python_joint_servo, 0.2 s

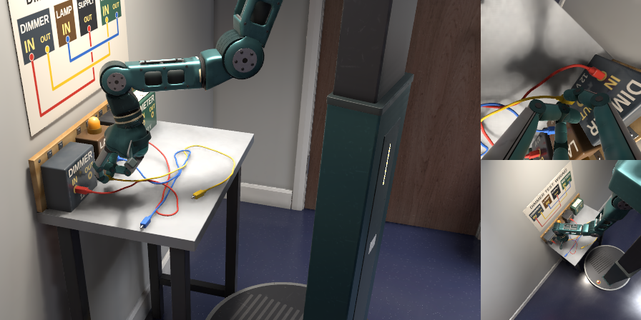R joints -45 12 77 8 -102 30, 372 267 49, 40 12 -91, 87 24 42, 17, tips 0 23 124, 12 7 150, -12 7 149. Torso joints 780. Base. Camera -400 1049 672, 43 -77 -47, -87 -50 3
arm.servo_j([-0.779, 0.206, 1.351, 0.133, -1.785, 0.517])
arm.gripper.move(0.017)
arm.move_thumb(0.000, 0.023, 0.124)
arm.move_index(0.012, 0.007, 0.150)
arm.move_middle(-0.012, 0.007, 0.149)
torso.move(0.780)
base.move(0.000, 0.000, 0.000)

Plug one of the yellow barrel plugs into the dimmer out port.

arm.servo_j([-0.774, 0.215, 1.338, 0.135, -1.781, 0.510])
arm.gripper.move(0.002)
arm.move_thumb(0.000, 0.022, 0.124)
arm.move_index(-0.005, -0.003, 0.139)
arm.move_middle(0.005, -0.003, 0.139)
